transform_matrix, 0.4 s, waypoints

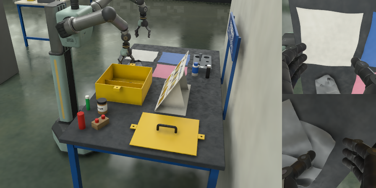R 448 -2 47, -1 -1 -100, -86 -51 1, 54, tips 0 -37 144, 23 35 147, 0 35 147, -23 34 146. L 509 372 183, 0 0 -100, 100 -5 0, 90, tips 0 55 145, 23 -53 147, 0 -53 147, -23 -53 146. Base. Camera 969 -1943 912, -17 85 -49, 98 21 1
right matrix: 0.514 -0.857 -0.008 0.448 -0.858 -0.514 -0.008 -0.002 0.002 0.011 -1.000 0.047; gripper: 0.054; thumb: 0.000 -0.037 0.144; index: 0.023 0.035 0.147; middle: 0.000 0.035 0.147; ring: -0.023 0.034 0.146
left matrix: 0.054 0.999 0.003 0.509 0.999 -0.054 0.003 0.372 0.003 0.003 -1.000 0.183; gripper: 0.090; thumb: 0.000 0.055 0.145; index: 0.023 -0.053 0.147; middle: 0.000 -0.053 0.147; ring: -0.023 -0.053 0.146
base: 0.000 0.000 0.000

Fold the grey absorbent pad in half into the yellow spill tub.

right matrix: 0.856 -0.517 -0.005 0.449 -0.517 -0.856 -0.006 0.008 -0.001 0.007 -1.000 0.049; ring: -0.023 0.035 0.146
left matrix: 0.054 0.999 0.004 0.509 0.999 -0.054 0.004 0.371 0.004 0.004 -1.000 0.183; ring: -0.023 -0.053 0.147
